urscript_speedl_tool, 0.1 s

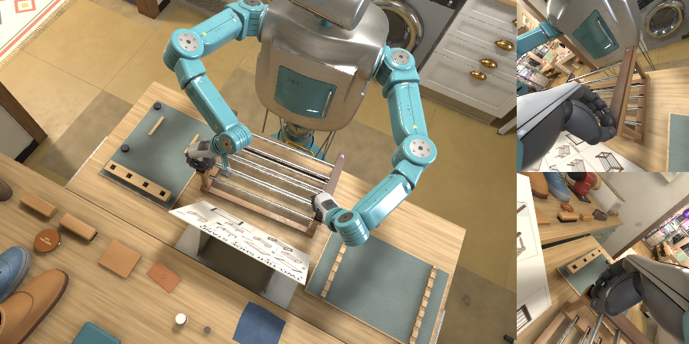R -122 1070 527, -1 100 -1, -95 -1 30, 23, tips 15 28 124, 24 66 125, 6 66 125. L 245 1068 372, -1 100 0, 39 1 -92, 24, tips 15 -27 124, 24 -65 125, 7 -66 125. Base. Camera 1271, 5 90 43, 100 -5 0

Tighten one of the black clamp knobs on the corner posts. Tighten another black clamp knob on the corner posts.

speedl(in_tool([0.003, 0.005, -0.004, 0.01, 0.03, -1.26]), a=5) # right
rq_move(189) # right
set_thumb([0.000, 0.000, 0.000]) # right
set_index([0.002, 0.012, -0.001]) # right
set_middle([0.000, 0.000, 0.000]) # right
speedl(in_tool([-0.002, -0.007, 0.001, -0.01, 0.01, -1.28]), a=5) # left
rq_move(186) # left
set_thumb([0.001, 0.014, 0.000]) # left
set_index([-0.002, -0.013, -0.001]) # left
set_middle([0.000, -0.013, -0.003]) # left
set_base([0.000, 0.000, 0.00])
